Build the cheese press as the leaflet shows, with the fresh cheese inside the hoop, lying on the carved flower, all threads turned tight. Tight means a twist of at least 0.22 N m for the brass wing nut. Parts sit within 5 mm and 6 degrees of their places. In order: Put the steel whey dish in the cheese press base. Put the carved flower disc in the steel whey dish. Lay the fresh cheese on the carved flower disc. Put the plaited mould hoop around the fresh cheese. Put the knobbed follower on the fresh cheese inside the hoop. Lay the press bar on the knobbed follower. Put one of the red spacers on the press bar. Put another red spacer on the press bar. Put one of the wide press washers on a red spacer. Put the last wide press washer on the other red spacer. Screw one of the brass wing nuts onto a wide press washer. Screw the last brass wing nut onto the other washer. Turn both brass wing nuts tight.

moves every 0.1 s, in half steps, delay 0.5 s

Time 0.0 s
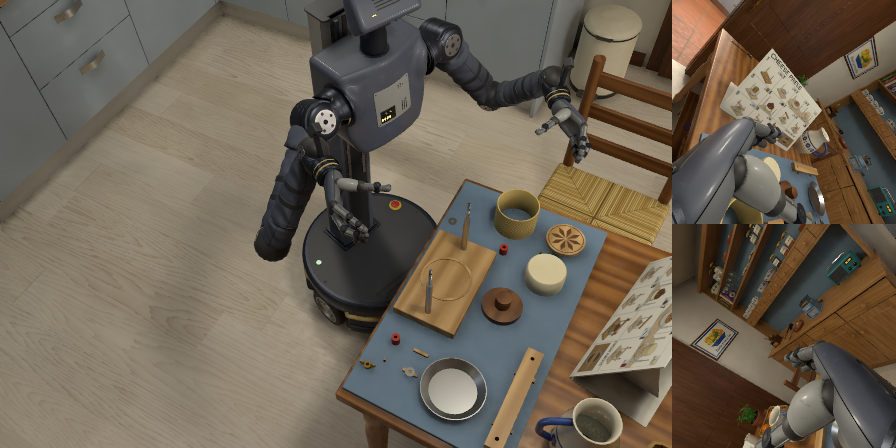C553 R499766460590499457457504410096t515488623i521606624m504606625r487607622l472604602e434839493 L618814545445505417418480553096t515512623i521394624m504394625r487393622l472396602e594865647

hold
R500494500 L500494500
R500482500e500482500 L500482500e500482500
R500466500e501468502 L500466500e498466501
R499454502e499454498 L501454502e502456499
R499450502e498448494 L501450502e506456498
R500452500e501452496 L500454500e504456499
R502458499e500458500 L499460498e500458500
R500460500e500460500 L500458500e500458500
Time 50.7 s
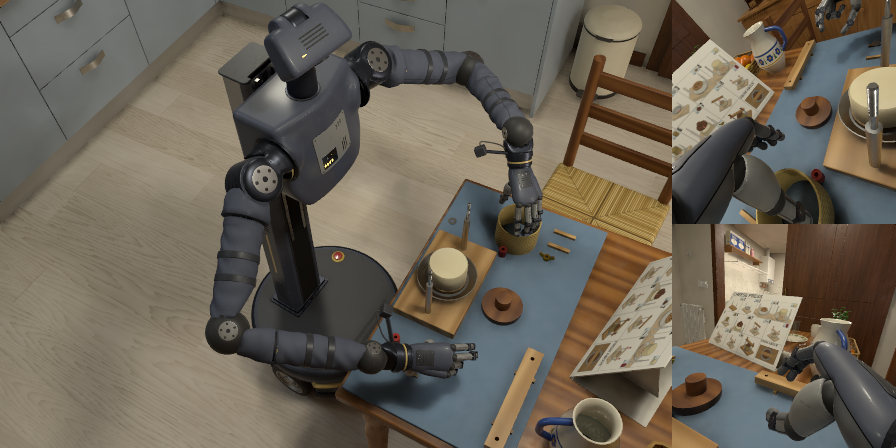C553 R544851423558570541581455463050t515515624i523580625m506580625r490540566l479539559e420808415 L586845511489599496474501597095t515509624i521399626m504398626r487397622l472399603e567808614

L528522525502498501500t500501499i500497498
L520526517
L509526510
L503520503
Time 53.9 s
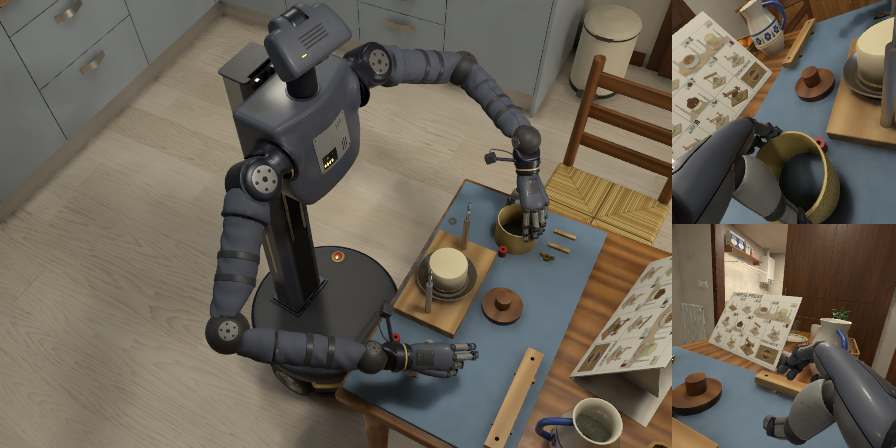C553 R544851423558570541581455463054t515512624i523581625m506581625r490540566l479539559e420808415 L594861520488599496474501597096t515516622i521391623m504392624r487397621l473401605e564811618

L464424448
L454426437
L453432433
L450438431t500472505i499515504
L443446429t500475505i499513504m501506501
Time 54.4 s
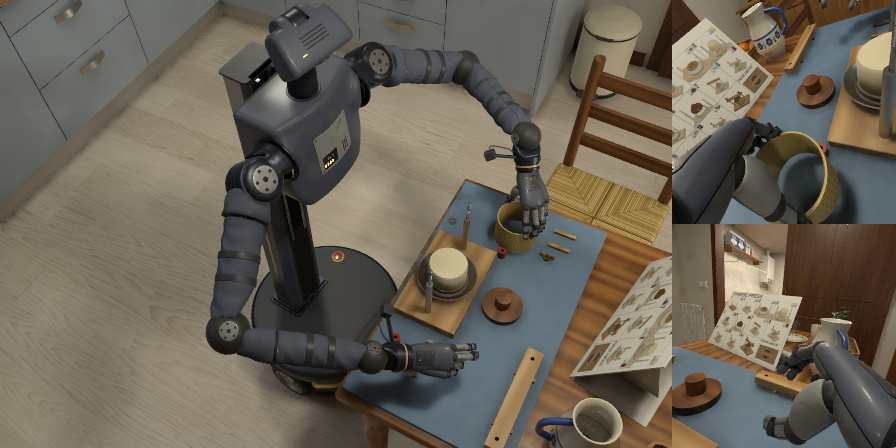C553 R544851423558570541581455463054t515512624i523581625m506581625r490540566l479539559e420808415 L592852516488599496474500597096t515516622i521391623m504392624r487397621l473401605e566810616

L435454430t500477505i499512504r500504501e519492425
L427462432t500478505i499511503m501504500r500503501
L418472443t500474506i499512504m501505501
L408482459t500470506i499514504m501506501r501504501
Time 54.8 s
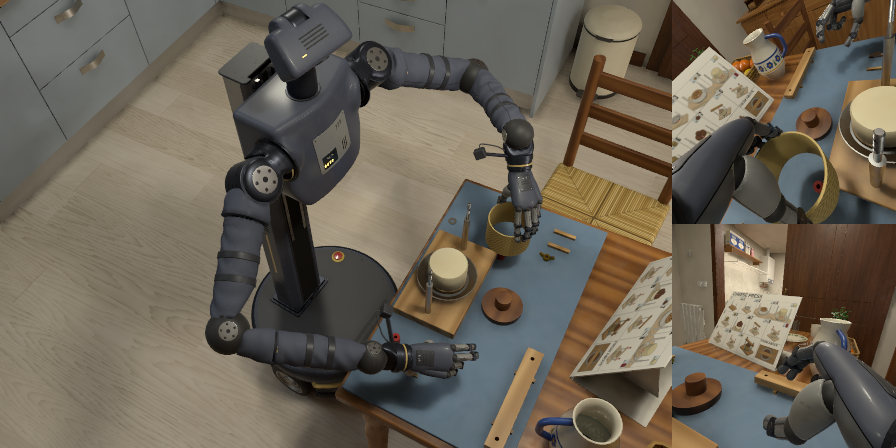C553 R544851423558570541581455463054t515512624i523581625m506581625r490540566l479539559e420808415 L581837501488599497474500597096t515516622i521391623m504392624r487397621l473401605e571809603

L402494479t500469506i499514504m501507501
L405504497i499515504
L428516505
L457522504
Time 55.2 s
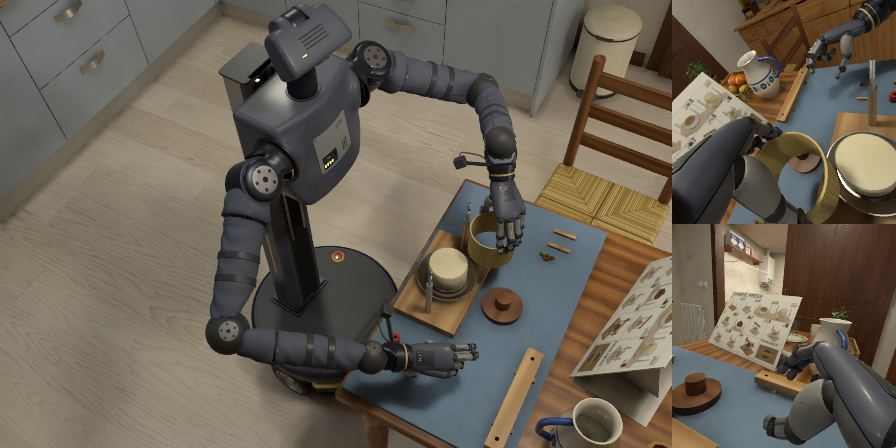C553 R544851423558570541581455463054t515512624i523581625m506581625r490540566l479539559e420808415 L565828487488599497474500597096t515517621i521392623m504392624r487397622l473401605e574809587

L482516501
hold
L500500500
hold
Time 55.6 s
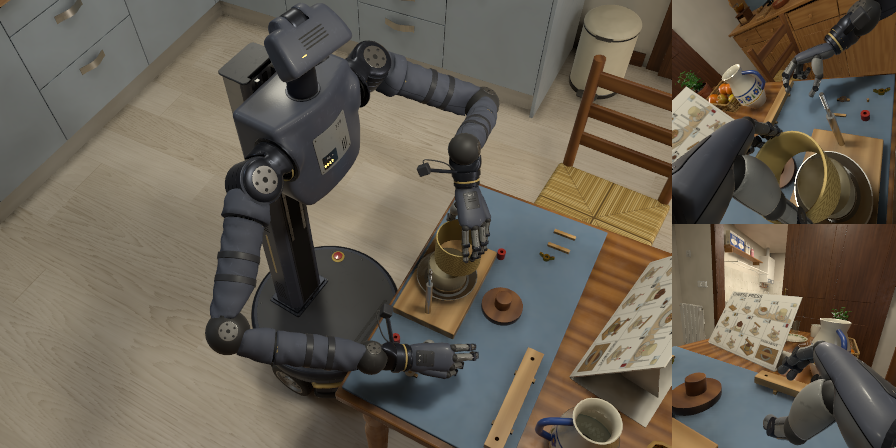C553 R544851423558570541581455463054t515512624i523581625m506581625r490540566l479539559e420808415 L546829484488599496474501597096t515515622i521392623m504392624r487397622l473401605e572812579

hold
L500510500499500498500
L500518500498500494500
L501522502
L501522502
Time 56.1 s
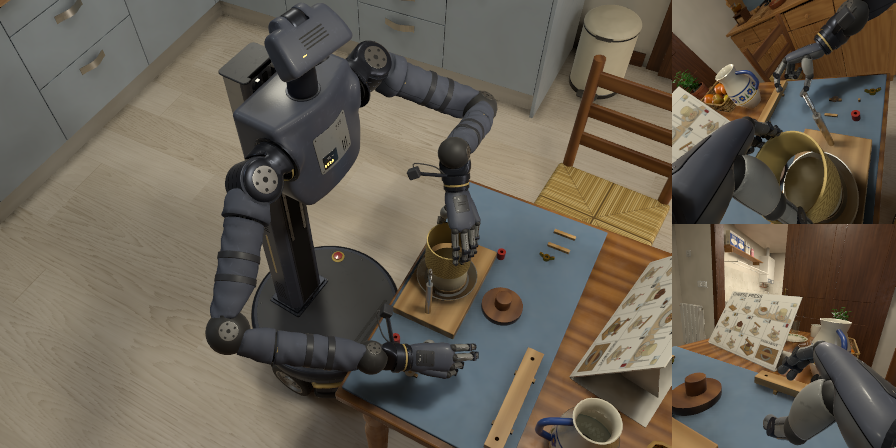C553 R544851423558570541581455463054t515512624i523581625m506581625r490540566l479539559e420808415 L543831484488599496475500597096t515515622i521392623m504392624r487397622l473401605e571814579

L500530500
L500538500
L500546500
L500550500
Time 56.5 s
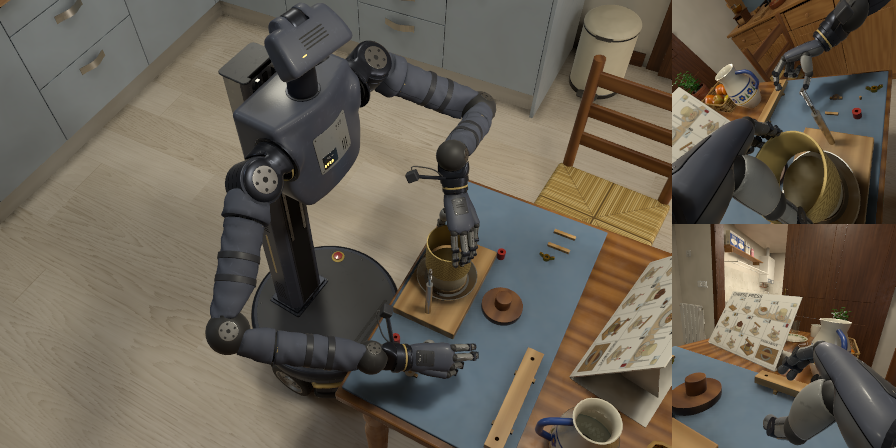C553 R544851423558570541581455463054t515512624i523581625m506581625r490540566l479539559e420808415 L543835484490599496475502597096t515515622i521392623m504392624r487397622l473401605e571815580

L500542500
L500530500
L500522500
L500518500
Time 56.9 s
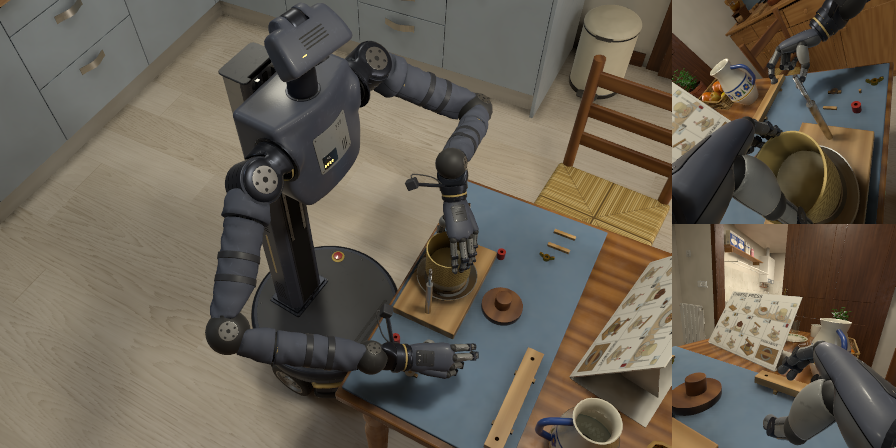C553 R544851423558570541581455463054t515512624i523581625m506581625r490540566l479539559e420808415 L543843484490599496475502597096t515515622i521392623m504392624r487397622l473400605e568819583

L500510500
hold
hold
L500500500t500471505m500508501
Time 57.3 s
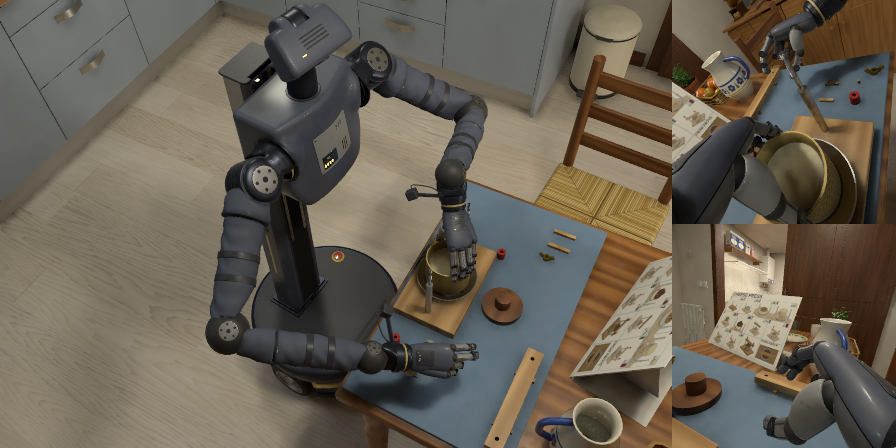C553 R544851423558570541581455463054t515512624i523581625m506581625r490540566l479539559e420808415 L544850484490599496475501597096t515515622i521392623m504392624r487397622l473400605e567822584

hold
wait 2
Lt500483504i499509503m501505501r500503501l500499500
Lt500497501i500502501m500501500r500501500
Lt500501499i500499499m500499499r500499500
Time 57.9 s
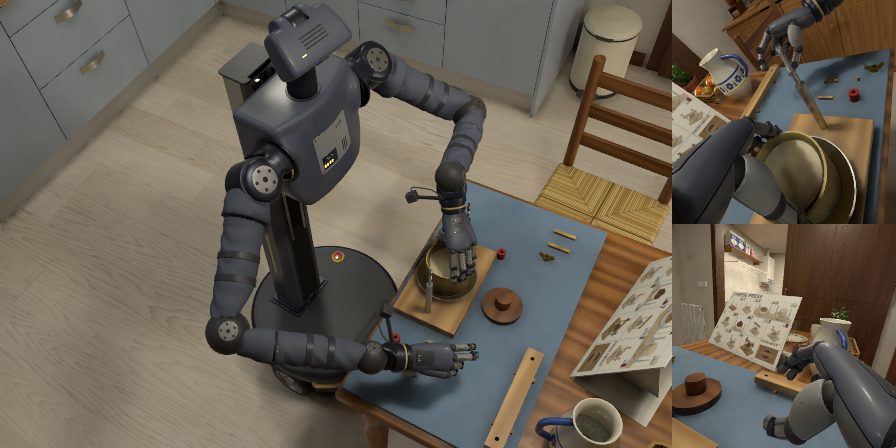C553 R544851423558570541581455463054t515512624i523581625m506581625r490540566l479539559e420808415 L544852484490599496475501597096t515515622i521392623m504392624r487397622l473400604e566823585

Lt500503498i500497498m500497498r500497500l500498499
Lt500503498i500493497m500496498r500496499l500497499
Lt500505497i500493496m500494497r500491496l500494497
Lt500504497i500493494m500495497r500491495l500489492
Li500497497r500492496
Ll499494495
hold
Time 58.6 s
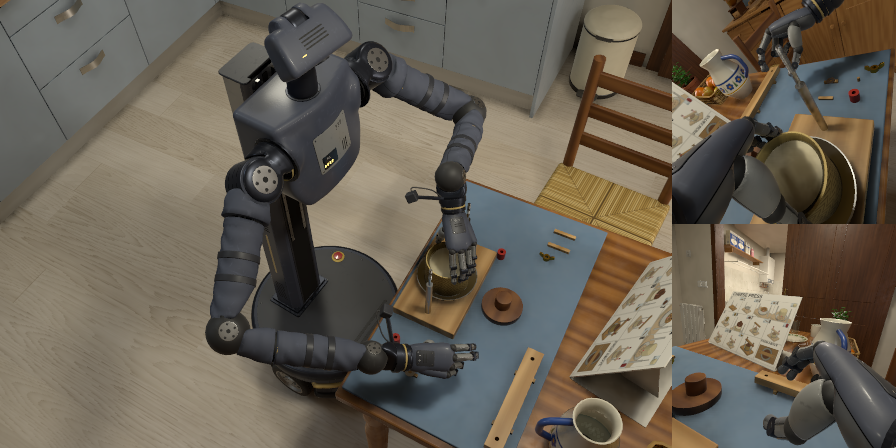C553 R544851423558570541581455463054t515512624i523581625m506581625r490540566l479539559e420808415 L544852484490599496475502597096t515519620i521390623m504390623r487394622l473398603e566823585

L500494500t500500501
L500480500
L500470500t500499500
L500468500
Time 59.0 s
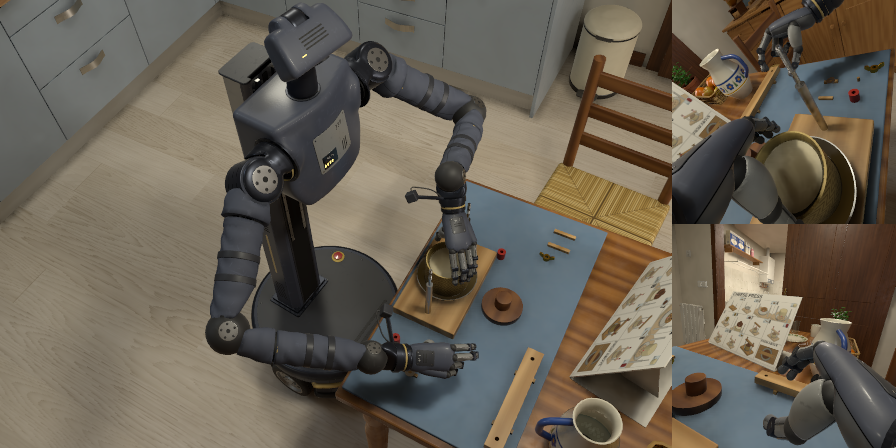C553 R544851423558570541581455463054t515512624i523581625m506581625r490540566l479539559e420808415 L544852484490599496475502597096t516523617i521384618m504384620r487384617l472387596e566823585

L498474501
hold
L500496500
hold
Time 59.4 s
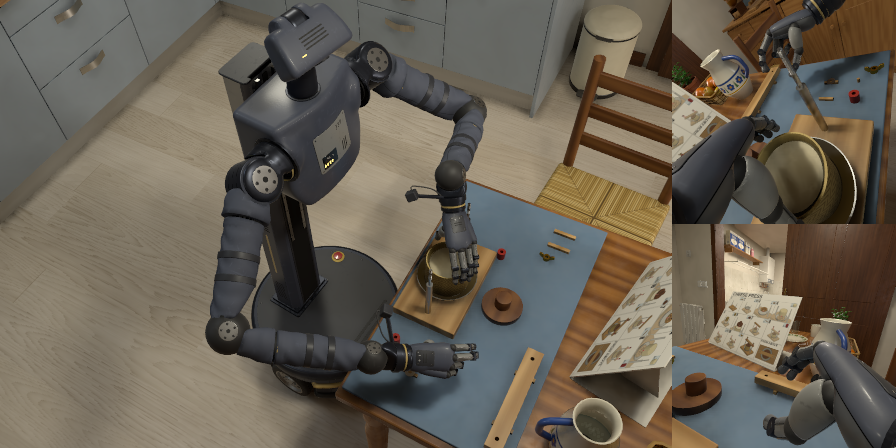C553 R544851423558570541581455463054t515512624i523581625m506581625r490540566l479539559e420808415 L544850484490599496475502597096t515523618i521384618m504384620r487383616l472386595e566822585

hold
Li500501500l500501501
Lt500499502i501502502m500501501r500505501
Lt501496503i502506504m501504502r500531503l501513508
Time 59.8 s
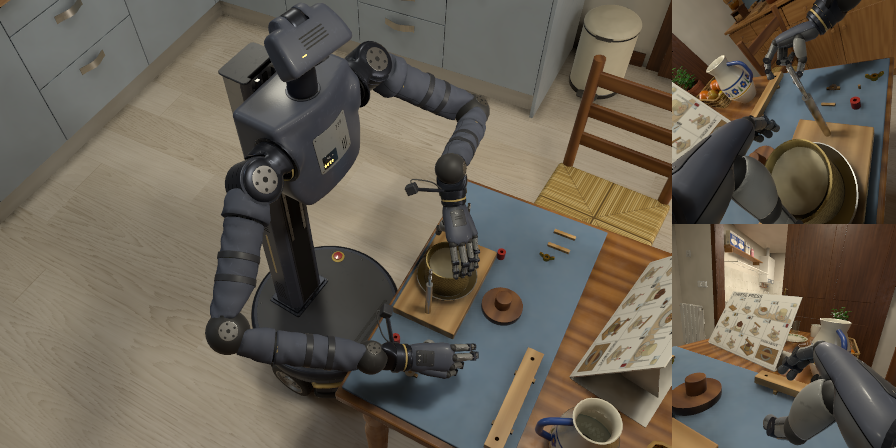C553 R544851423558570541581455463054t515512624i523581625m506581625r490540566l479539559e420808415 L543845484490599496475502597096t516522617i521384618m504384620r487383616l472386595e568820583

Lt501492505i502510506m502507504r502567482l504549509
Lt500491504i502508504m502508504r503566456l507570484
Lm501506503r501538451l505554458
Lt499497501r501510473l503523461
Ll500503479
Li500497499r501500498l500499493
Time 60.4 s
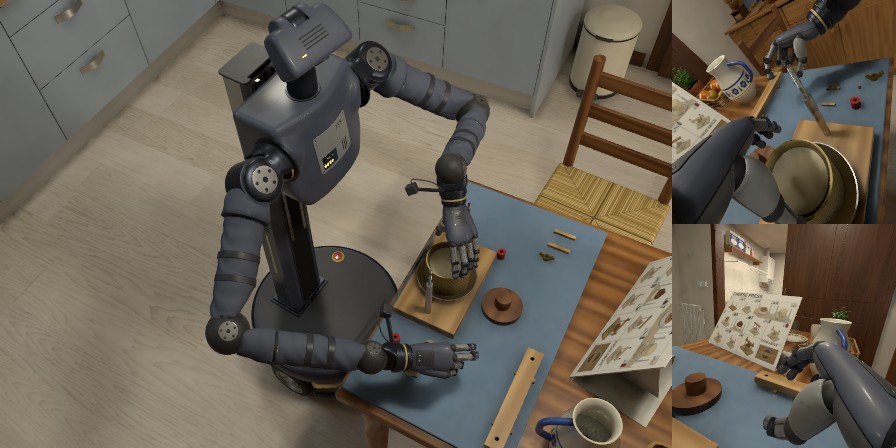C553 R544851423558570541581455463054t515512624i523581625m506581625r490540566l479539559e420808415 L543845484490599496475502597096t516518620i523390622m505388622r489423617l473407605e568820583

hold
Lr500499496l501499498
Ll501500499
hold
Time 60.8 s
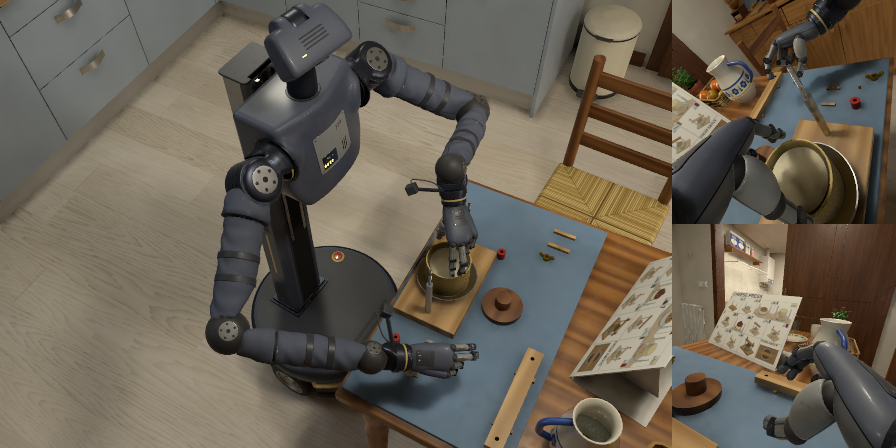C553 R544851423558570541581455463054t515512624i523581625m506581625r490540566l479539559e420808415 L543845484490599496475502597096t515512623i524397625m506394625r490461570l478462563e568820583

hold
hold
hold
hold
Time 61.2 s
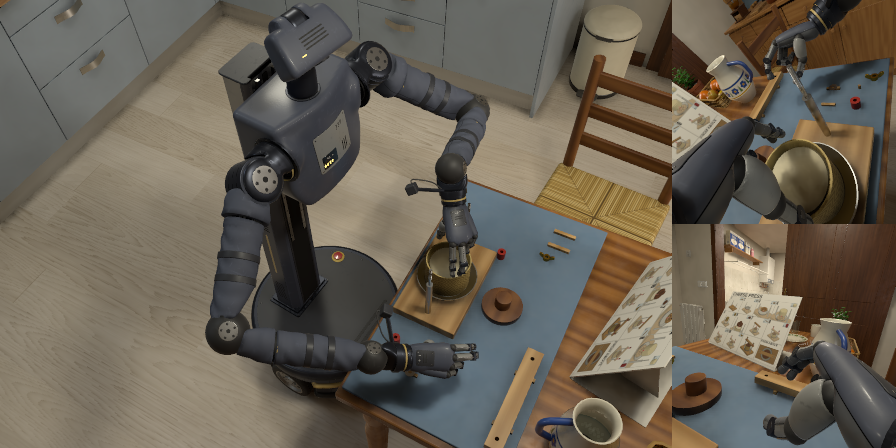C553 R544851423558570541581455463054t515512624i523581625m506581625r490540566l479539559e420808415 L543845484490599496475502597096t515512623i524395625m506394625r490460567l479461560e568820583

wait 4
L508492493497494505500t500495501i500502500m500503500
L521484485493490511500t500485502i500511501m500511501
L532488480488486516500t500484501i500511500m500513500
L541496475485480519500t500488500i500508499m500512500
L546498474485478521500t500490500i500509499m500512500
L546496474484478524500i500511500m500511500
L546496474484478524500t500495500i500501500m500501500
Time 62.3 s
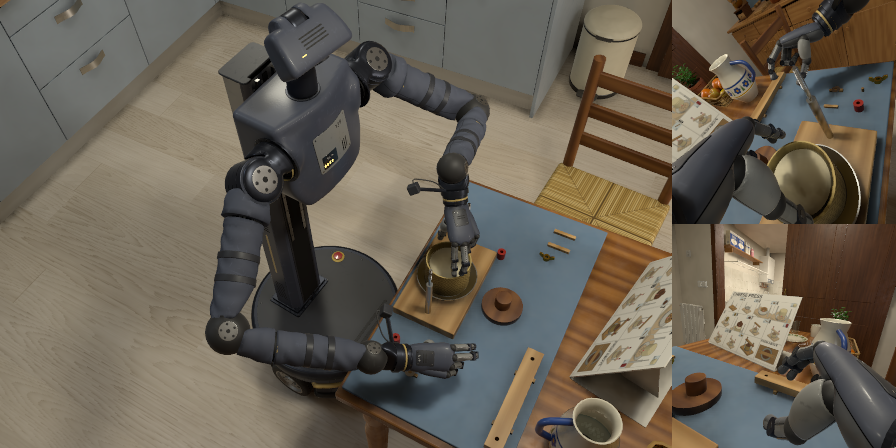C553 R544851423558570541581455463054t515512624i523581625m506581625r490540566l479539559e420808415 L545843482487599493471503596091t515506624i524400626m506398625r490460566l479461559e568820583

L547498475484478524500t500487499i500503500m500503500r500500498l500500499
L549502477484476522500t500499500m500502500r500500499l500500501
L548508477485476521500t500492499i500509500m500508499r500500499l500500499
L547518482484478524500t500505500i500502500m500502500r500500501l500500501
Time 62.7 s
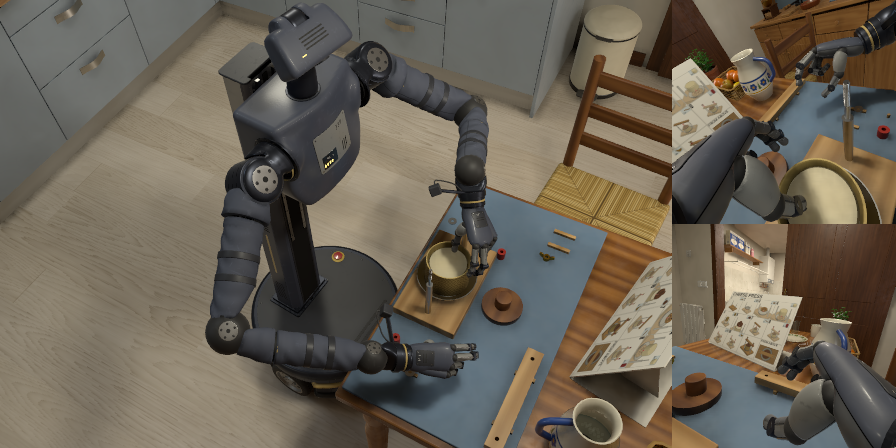C553 R544851423558570541581455463054t515512624i523581625m506581625r490540566l479539559e420808415 L554842477475595481457507590064t515492625i524413625m506413625r490460566l479461559e567822585

L545528484484478524500
L541538490484478522500
L534544494485478521500
L530548497485476521500
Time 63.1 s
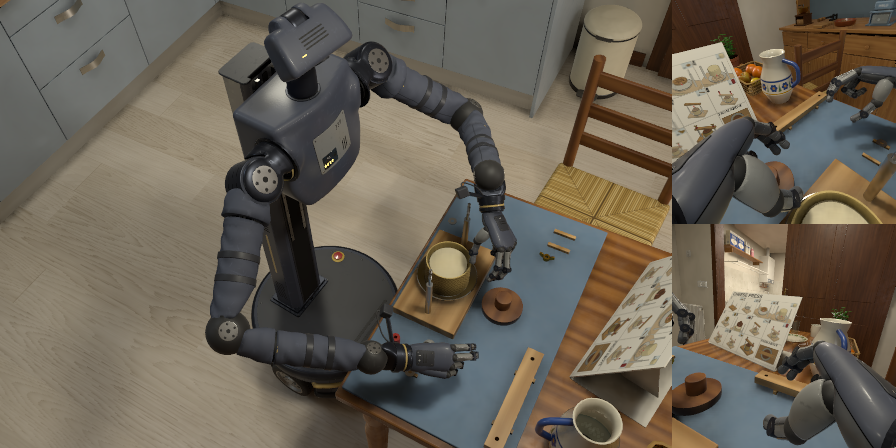C553 R544851423558570541581455463054t515512624i523581625m506581625r490540566l479539559e420808415 L565842470462585462439508579050t515484624i524419625m506419625r490460565l479461559e563826585

L525548499485478521500e474526510
L517544501489486514500
L511538501495492506500
L504522499499496502500
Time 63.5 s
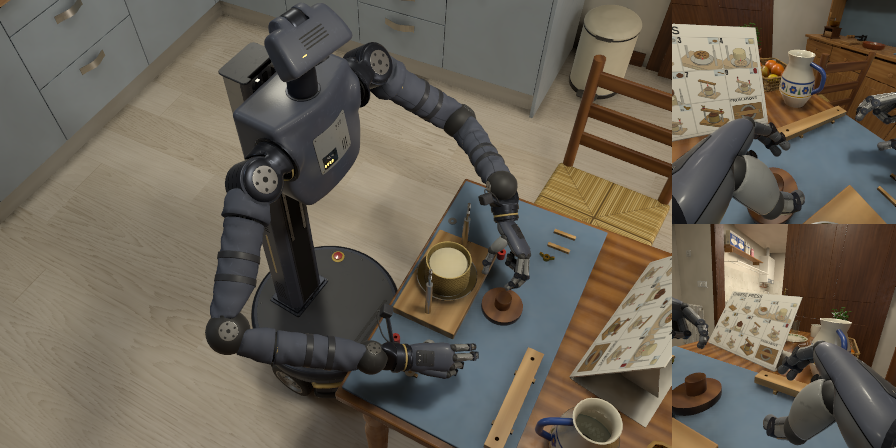C553 R544851423558570541581455463054t515512624i523581625m506581625r490540566l479539559e420808415 L574849467456572446426504567054t515488624i524419625m506419625r490460566l478461560e558832586

hold
hold
L501500502500500500500
hold
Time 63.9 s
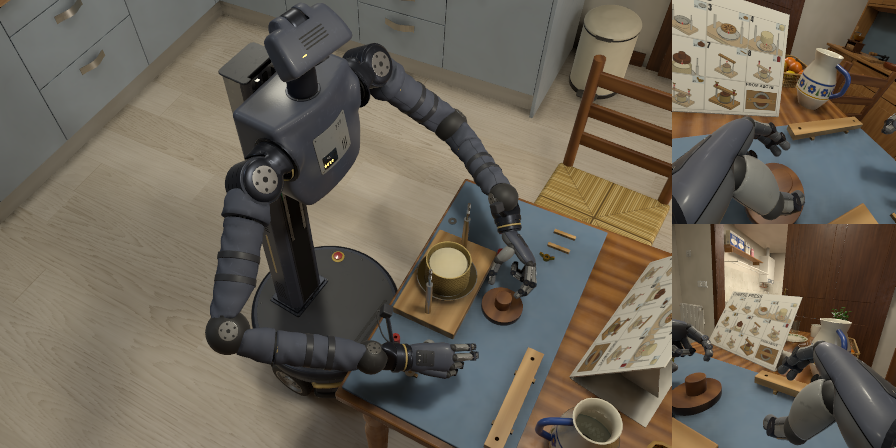C553 R544851423558570541581455463054t515512624i523581625m506581625r490540566l479539559e420808415 L578859466455562436418500558054t515488624i524419625m506419625r490460566l478461560e554837587

hold
L499514498
L499530498
L499536498
L500532500498500501500
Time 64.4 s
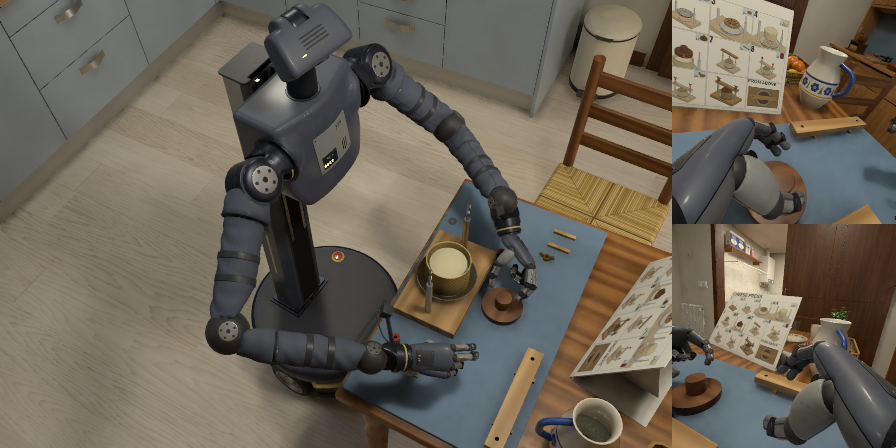C553 R544851423558570541581455463054t515512624i523581625m506581625r490540566l479539559e420808415 L578860466455562435418500557054t515488624i524419625m506419625r490460566l478461560e553837587

L500526500
L500520500
L498510501
hold
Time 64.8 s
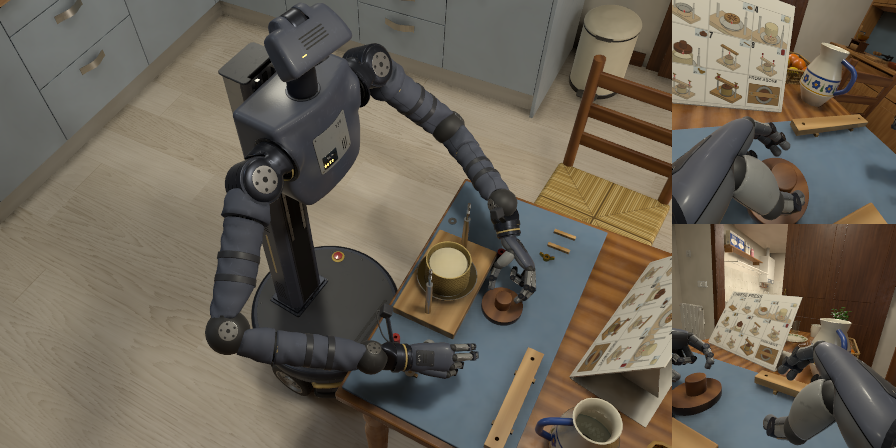C553 R544851423558570541581455463054t515512624i523581625m506581625r490540566l479539559e420808415 L578864466455562436418500557054t515488624i524419625m506419625r490460566l478461560e552838587

hold
hold
Lt500492500i500508500m500508500
Lt500488500i500512500m500512500
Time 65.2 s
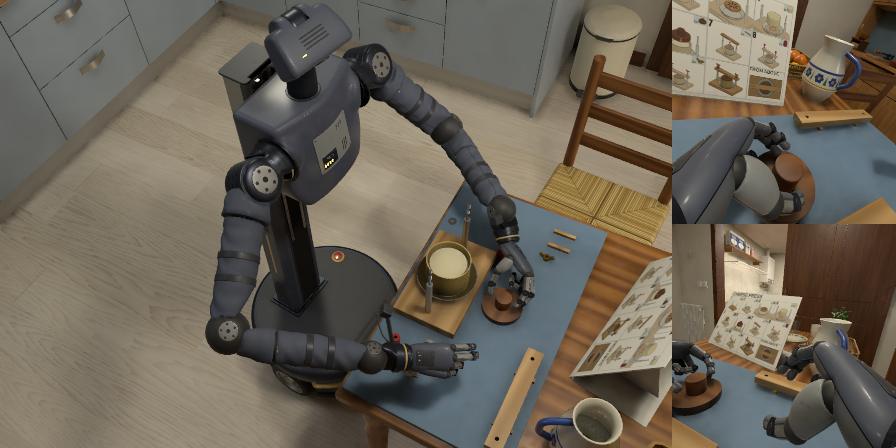C553 R544851423558570541581455463054t515512624i523581625m506581625r490540566l479539559e420808415 L578869466455561435418500557054t515488624i524419625m506419625r490460566l478461560e551839587

Lt500488500i500512500m500512500
Lt500499500i500501500m501500500
Lt500492498i499502499m500502498r500500498l500500498
L500502500t501481495i499507498m500507497r500500497l501500497
Lt502475492i499512497m499512496r500500497
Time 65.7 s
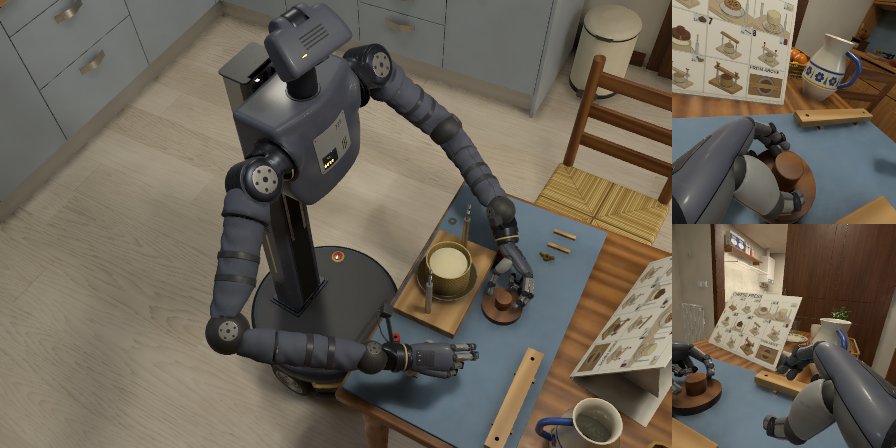C553 R544851423558570541581455463054t515512624i523581625m506581625r490540566l479539559e420808415 L578869466455561435418500557046t515484624i524423625m506423625r490460566l478461560e551839587

Lt502477493r500500497l501499497
Lt502474492i499515496m500515495r500500497
Lm500515496r500500497l500500498
Lr500500497l500500498
Li498514497l500500498
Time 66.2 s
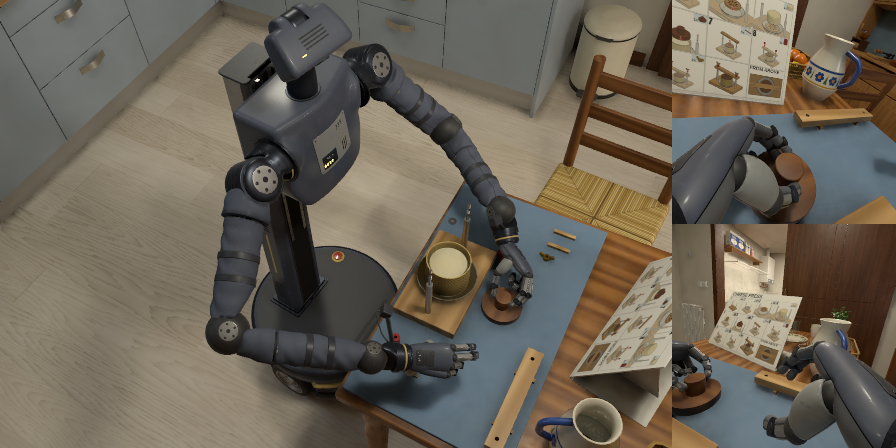C553 R544851423558570541581455463054t515512624i523581625m506581625r490540566l479539559e420808415 L578869466455561435418500557034t515477624i523429625m506428625r490460564l479461558e551839587

Lr500499497l500499498
R502500499 L501486502500498500500
R505500496499500502500 L505460503500494500500
R509498495499502504500 L511432503500484500500r500499499l500499498
R510498493499502504500 L518412505500474500500
R510500493500502506500 L519400509500466500500
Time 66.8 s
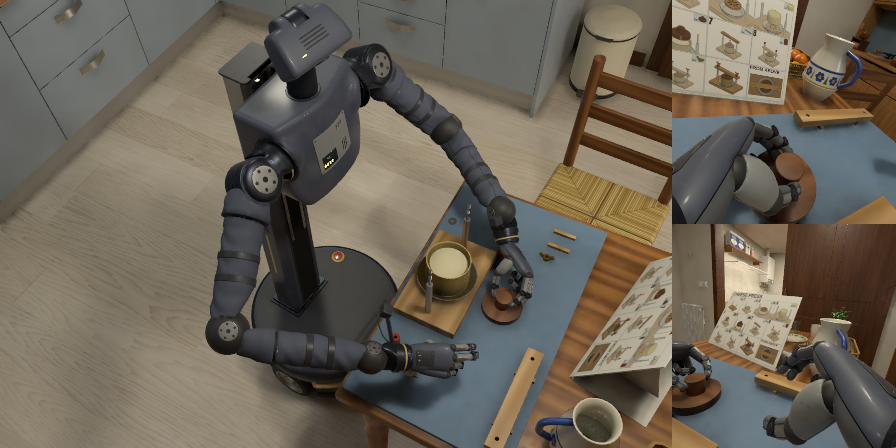C553 R544851423558570541581455463054t515512624i523581625m506581625r490540566l479539559e420808415 L578869466455561435418500557033t515477624i524430625m506429625r490460558l479460553e551839587

R510500493500502506500 L514398511501464502500r499498499
R514500492498502507500 L495402510501464502500
R520504490498502509500 L466410510502464499500
R525504486498504513500 L438428510502464499500e466522456
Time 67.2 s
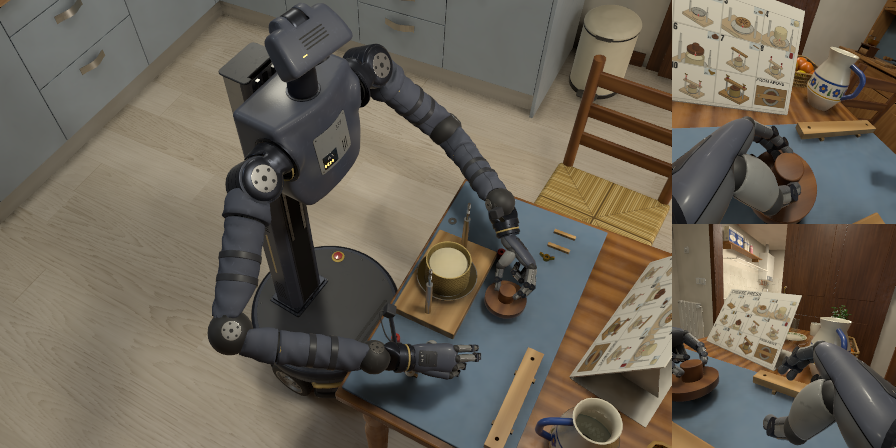C553 R546851422557572541582457462054t515512624i523581625m506581625r490540566l479539559e422805413 L581856467463561430412500547033t515477624i524430625m506429625r490459556l478459551e550840587

R528506481496504516500 L420450511500464500500e455526453
R531506478496504516500 L410468512500464500500e453524454
R534508480497506518500 L406480514500464500500e450522452
R539508476496508520500 L408492519499464498500e441522457
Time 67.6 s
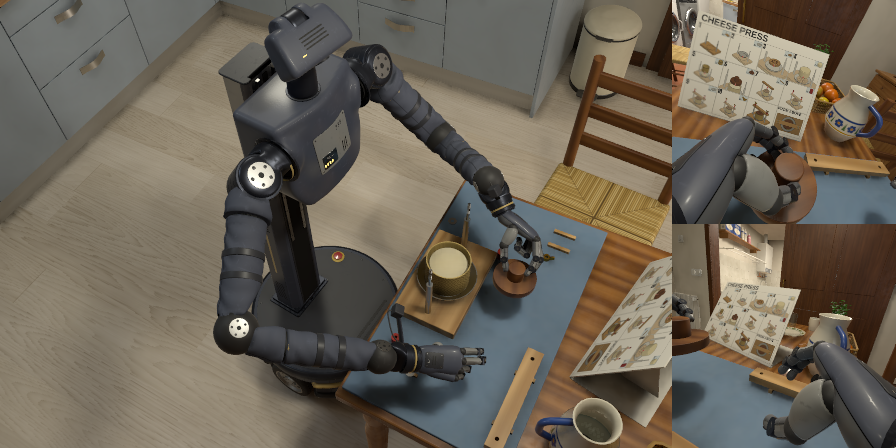C553 R549852420553575540584461461054t515512624i523581625m506581625r490540566l479539559e428799411 L580835469483562423402499521033t515477624i524430625m506429625r490457556l478458551e545844580

R544510472496508522500 L412502528500464500500e433522466
R548512471495508525500 L424514538500466500500e434522482
R549512469493508527500e597456530 L437526548502466499500e440520501
R551512468493508527500e587480532 L456536547502472499500e453518518
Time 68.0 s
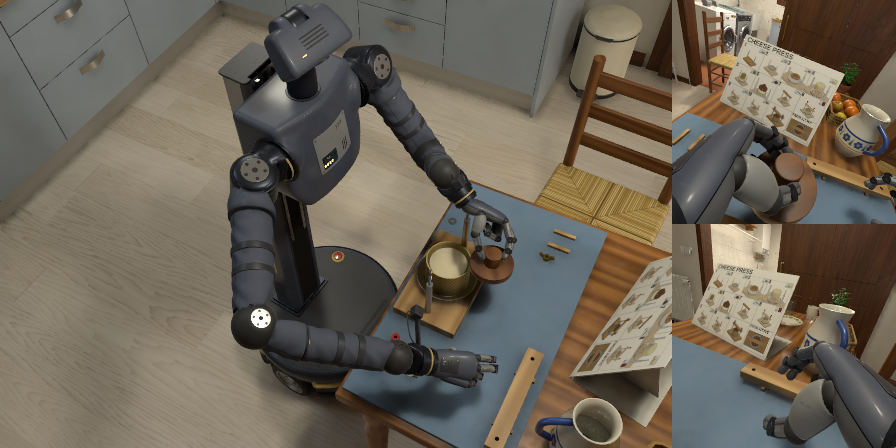C553 R556854415545582536586471459054t515512624i523581625m506581625r490540566l479539559e442787408 L563827472506562422400499492033t515477624i524430625m506429625r490457556l478458551e535849571

R552516466493508527500 L472538531500484500500e468514526
R544518474496508522500 L486532515502494499500e484508522
R531522484498506515500e548526527 L495516506502498501500e492502509
R520522490497504509500e529534519 Le499500502
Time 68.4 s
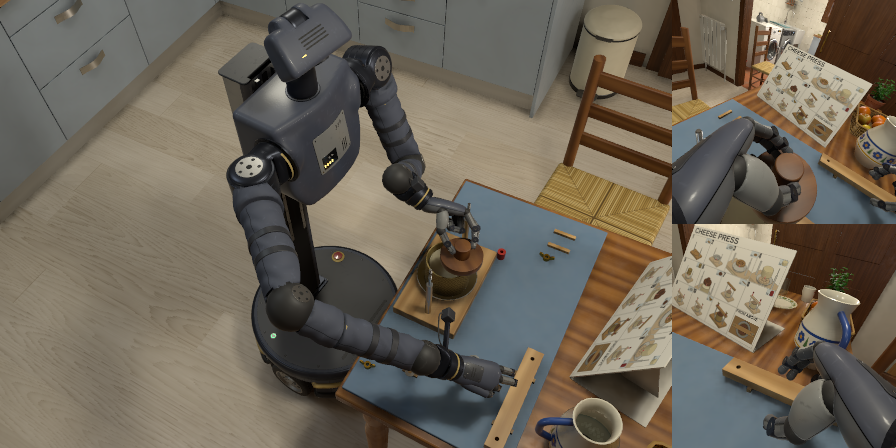C553 R565856409532589532588485455054t515512624i523581625m506581625r490540566l479539559e462775412 L547829481527561426406500465033t515477624i524430625m506429625r490457556l478458551e521854567

R510526493497502505500 Lt504473492
R505520494
hold
R500500500500500500500
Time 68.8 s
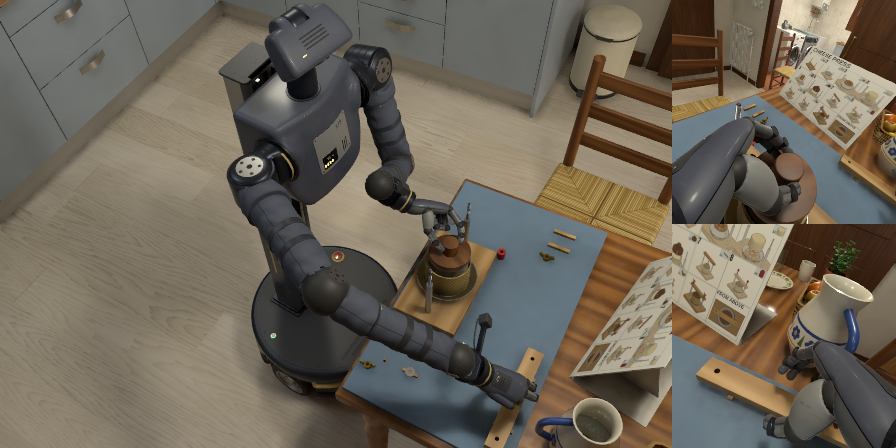C553 R574861403518594528587498451054t515512624i523581625m506581625r490540566l479539559e476778419 L544835486533561429410500457033t515477624i524430625m506429625r490457556l478458551e517856571

hold
hold
R501516502 L501502496511500503500
R501530502 L502506491523500508500
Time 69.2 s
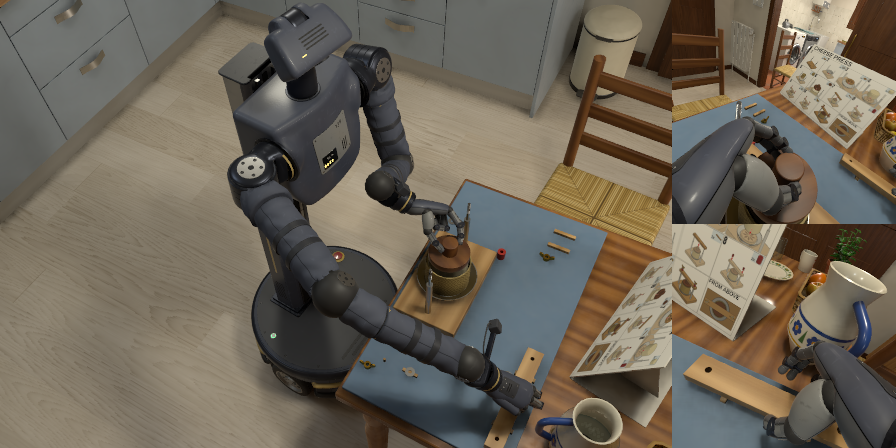C553 R576865402516595527587500450054t515512624i523581625m506581625r490540566l479539559e479783421 L544836486533562429409500457033t516477624i524430625m506429625r490457556l478458551e517856571

R501536502 L503510489524500510500
R499534498 L503512491519500507500
R500526500500502500500 L501508498509500503500
R501518502 L501506502502500501500
R501508502 L500504500
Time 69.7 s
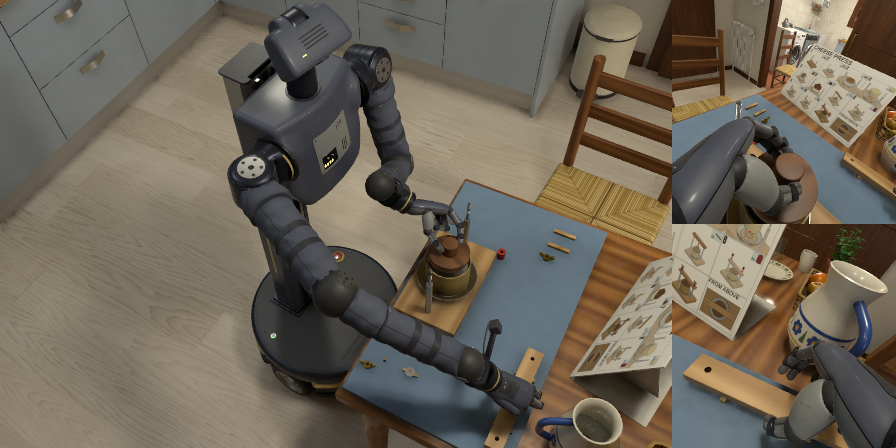C553 R576867402515595527587500450054t515512624i523581625m506581625r490540566l479539559e479786422 L544836485532567433409500458033t516477624i524430625m506429625r490457556l478458551e517855567

L501502498
L501500496t501473492i498514496m500513495
L501500498
R498500501 L501504502493500496500
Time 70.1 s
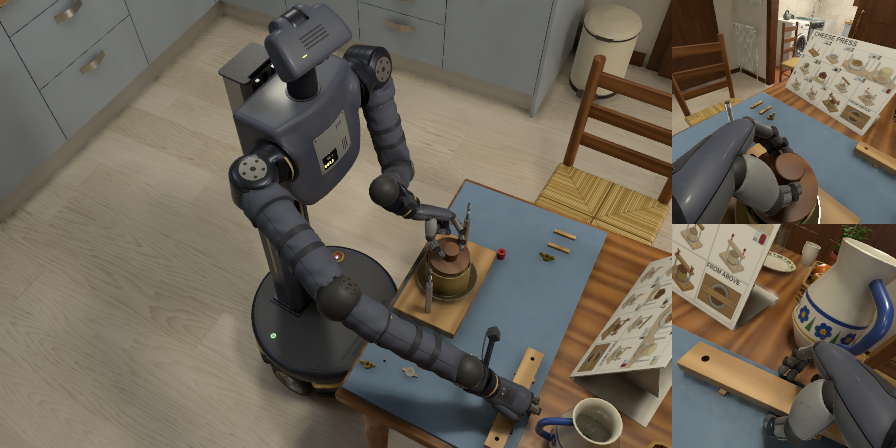C553 R576874402516595527586500449054t515512624i523581625m506581625r490540566l479539559e480792424 L544839484529575441409501458033t516477624i524430625m506429625r490457556l478458551e516854564

L498508507486500494500
L496508507483500493500
L496508507485500492500
L496508507488500495500e504504528
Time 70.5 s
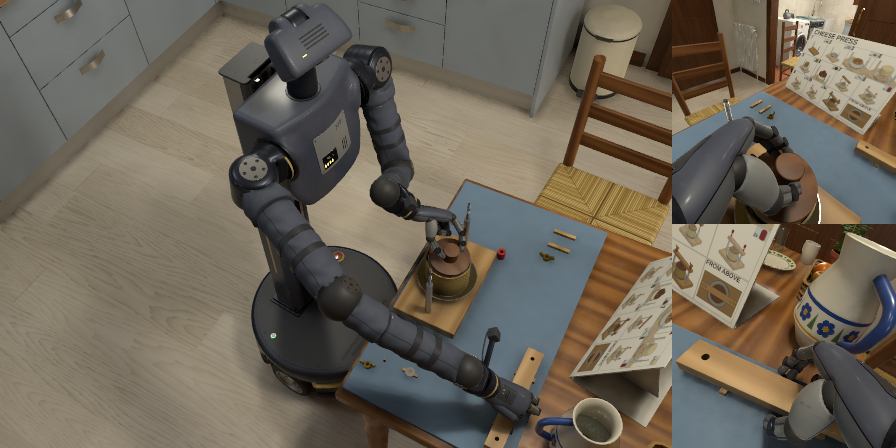C553 R576874402516595527586500449054t515512624i523581625m506581625r490540566l479539559e480792424 L545840483529575441409501458033t516477624i524430625m506429625r490457556l478458551e516854563

L495508506493500498500
L499508502
L501506502
L499504502
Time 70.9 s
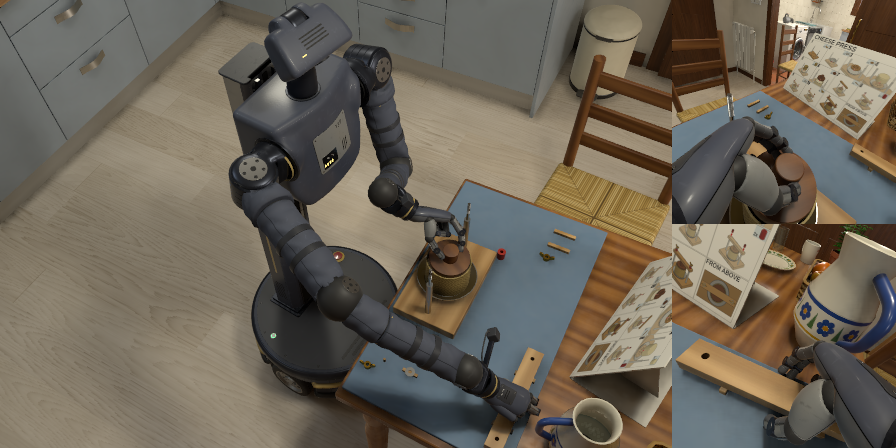C553 R575874402516595527586500449054t515512624i523581625m506581625r490540566l479539559e480792423 L544841484532568434409501458033t515477624i524430625m507429625r490457556l478458551e515856571

hold
hold
Rt500505500i500496500m500496500 L500500500t502479495i499510498m499510497
Rt500513500i500488500m500488500 Lt501493499i500503499m500503499
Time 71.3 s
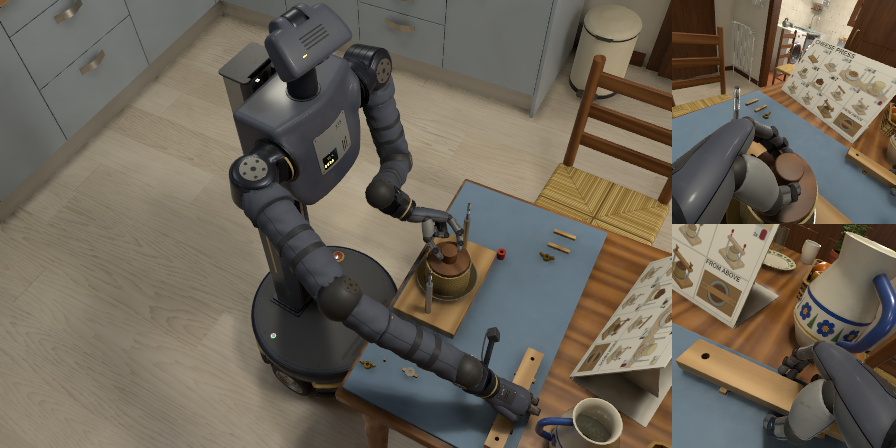C553 R575874402516595527586500449054t515512624i523581625m506581625r490540566l479539559e480792423 L544843485533564431409501458033t515477624i524430625m507429625r490457556l478458551e516856574

Ri500488500m500488500 Lt500501500i500499500m500499500
Rt500507500i500493500m500493500 Lt500502500i500498500m500498500
Rt500506499i500499499m500498499r500500499 Lt500503500i500497500m500497500
R500500500t501520495i499493498m500493497r500500497l500500498 Lt500504500i500496500m500496500
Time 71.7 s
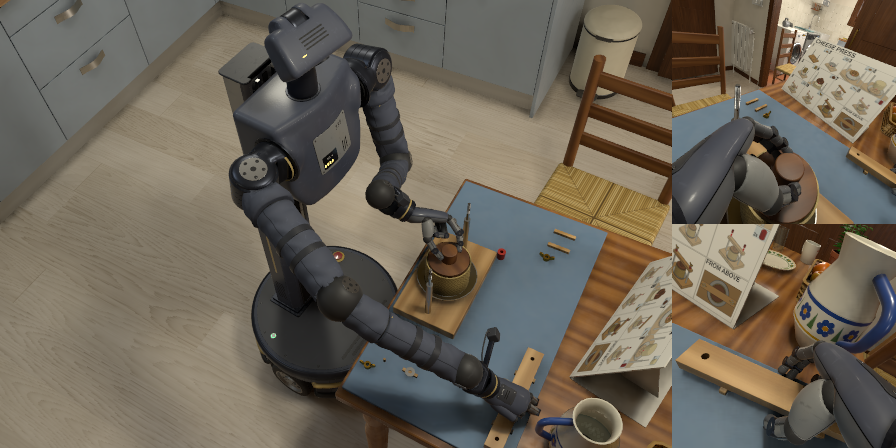C553 R575874402516595527586500449054t515512624i523581625m506581625r490540566l479539559e480792423 L544843485533564431409501458033t515477624i524430625m507429625r490457556l478458551e516856574

Rt503532489i499487496m499487494 Lt500507500i500493500m500492500r500502504l500501504
Rt503530490i499486496m499486494r500500497l501500497 Lm500495500l500501503
Rt503532489i498482495m499482493r500500497 Lm500497500r500502506l501502505
Rm500482494r500500497l501500498 Ll500500503
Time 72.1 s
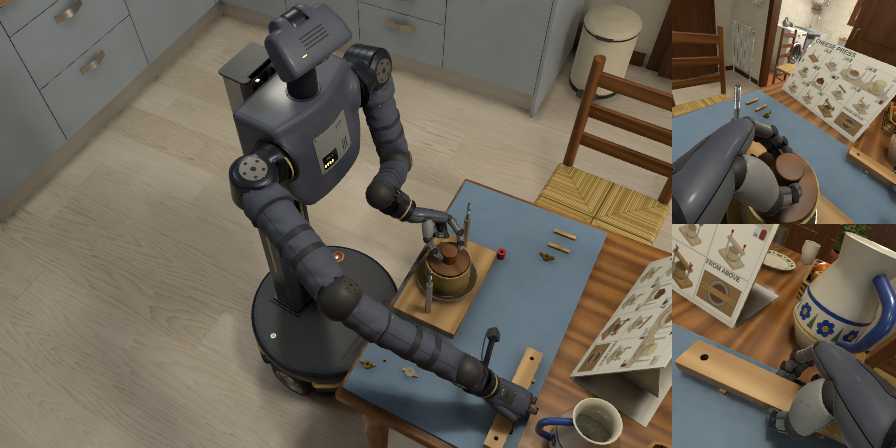C553 R575874402516595527586500449037t515520624i524572626m506572626r490540566l479539559e480792423 L544843485533564431409501458038t515480624i524427625m506427625r490457556l478458551e516856574

Rr500500497l500500498 Lr500500504l500499503
Rr500500497l500500498 Lr500500502l500500502
Lr500500502
Ri499483496r499501498l500501498 Lr500500502
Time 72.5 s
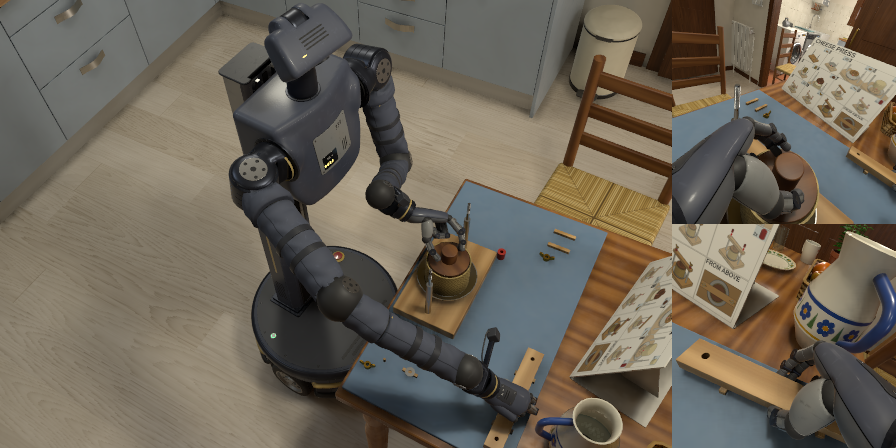C553 R576875402516595527586500449034t515523624i523572625m506572625r490540562l479539556e480792424 L544843485533564431409501458051t515487624i524421625m506420625r490459560l478460554e516856574

Ll501500501
R500496500 L500496500r500500501
R500486500r500501499l500501499 L500478500
R500476500 L498460501l500501501
R500474500 L498456501
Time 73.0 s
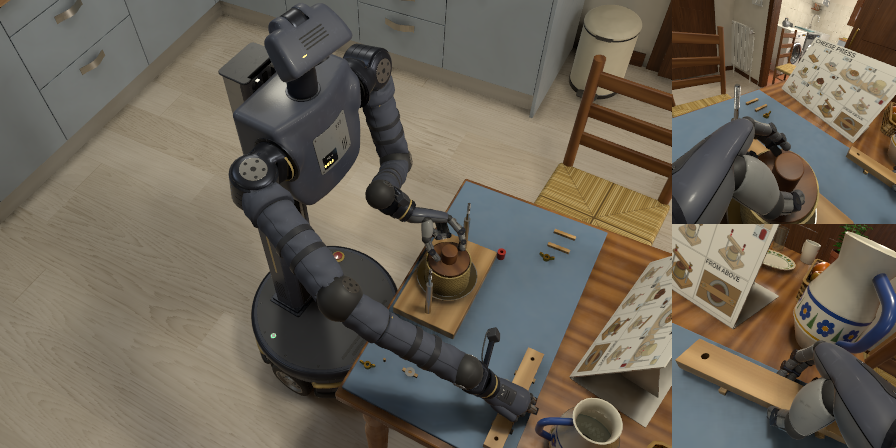C553 R576875402516595527586500449034t515523624i523572625m507572625r491540559l479539553e480792424 L544843485533564431409501458052t515487624i524420625m506420625r490459564l478460558e516856574

R498476501m498483494r500501499l500501499 L501460502
L501476502e510494484
R500494500
hold
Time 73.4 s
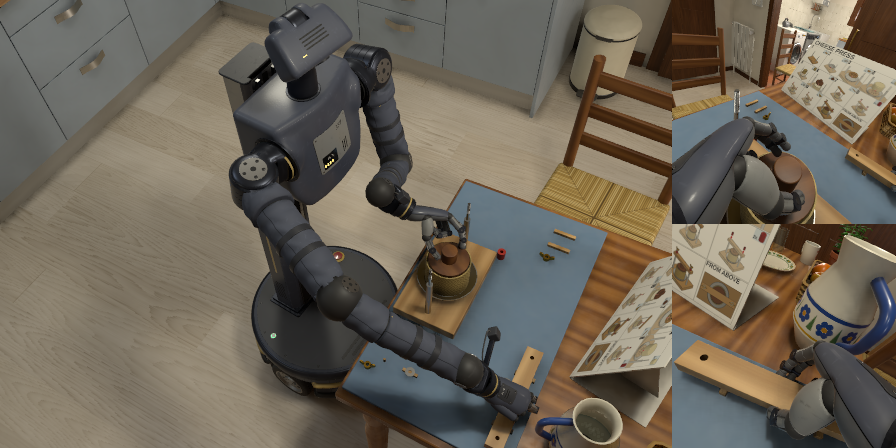C553 R576872402516595527586500449034t515523624i524571625m507572625r490541557l478541552e480790423 L544838485533564431409501458052t515487624i524420625m506420625r490459566l479460559e516856571

hold
hold
hold
Li500498500m500501500
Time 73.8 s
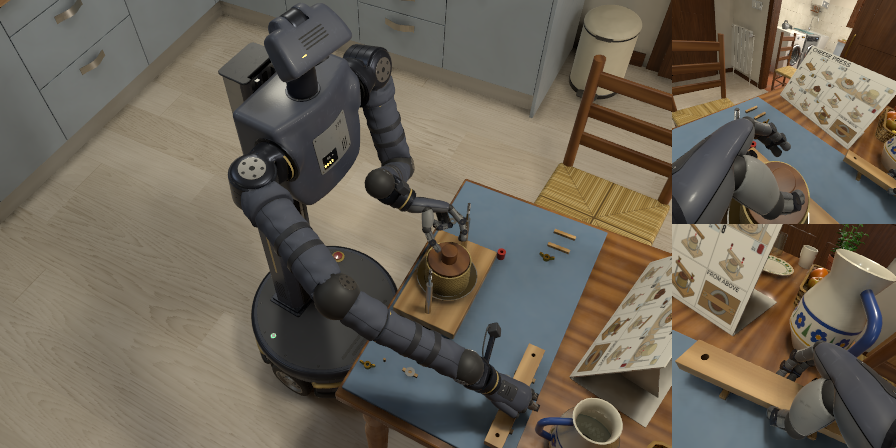C553 R575869402516595527586500449034t515523624i524571625m506572625r490542556l478542551e479787422 L544833485533564431409501457052t515487624i524420625m506420625r490460566l478461559e517855568

L500500500t500506501i498492501m499509497
Lt500515501i495484501m499529479
Lt500521499i493479499m500534460
Lt500518498i494484498m500521461
Li498492498m501507477
Li498497499m501502491
Lm500501494
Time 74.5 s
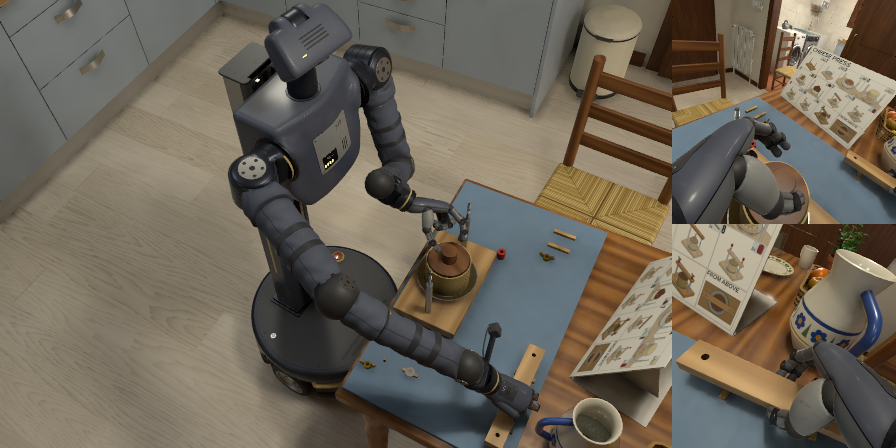C553 R576869402516595527586500449034t515523624i524571625m506572625r490542556l478542551e479787422 L544833485533564431409501457055t515491625i523414626m506427623r490460566l478461559e517855568

Lm500500495
L506488498500504500500t500488501i500508501
L517470493502512499500t500484501i500511501
R499484504 L531456486502522499500t500486501i500512501
